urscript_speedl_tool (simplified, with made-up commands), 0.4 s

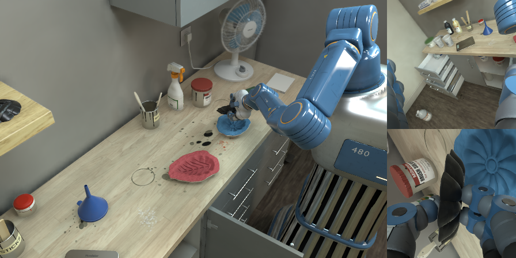R 167 797 1028, -34 71 62, 13 69 -71, 13, tips 0 -17 114, 15 18 117, -15 19 116. L 521 421 440, -97 23 -7, 4 42 91, 115, tips 0 72 116, 15 -71 117, -15 -71 117. Camera 912, 1 66 75, 100 -1 0

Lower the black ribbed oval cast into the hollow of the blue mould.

right: speedl(in_tool([0.025, -0.021, 0.016, 0.04, 0.12, -0.69]), a=5)
right: rq_move(255)
right: set_thumb([0.000, 0.000, 0.000])
right: set_index([0.000, 0.000, 0.000])
right: set_middle([0.000, 0.000, 0.000])
left: speedl(in_tool([0.000, 0.000, 0.000, 0.00, 0.00, 0.00]), a=5)
left: rq_move(0)
left: set_thumb([0.000, 0.000, 0.000])
left: set_index([0.000, 0.000, 0.000])
left: set_middle([0.000, 0.000, 0.000])
